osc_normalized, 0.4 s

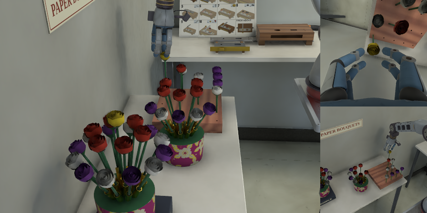R 882 -23 158, 14 4 -99, -27 96 0, 40, tips 18 -28 146, 18 28 147, -18 28 147, -18 -28 147. Camera 705 1178 575, 14 -87 -47, -99 -13 -5

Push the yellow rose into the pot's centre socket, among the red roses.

[0.001, -0.005, -0.044, 0.000, 0.000, 0.000, 0.36, 0.000, 0.000, 0.000, 0.000, 0.000, 0.000, 0.000, 0.000, 0.000, 0.000, 0.000, 0.000]
